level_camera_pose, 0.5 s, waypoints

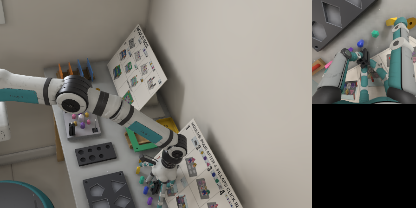R 202 1268 761, -13 99 -5, 92 14 36, 22, tips 0 -18 145, 101 -33 139, 11 16 146, -11 17 146, -99 -32 140. Base. Camera 1335, 11 72 68, 99 -15 0
R550817440487599495592514536022t500500500i500500500m500500500r500500500l500500500 B500500500

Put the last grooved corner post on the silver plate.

R541801450487599495593514535007t500514493i495502503m493489493r506488494l505501503
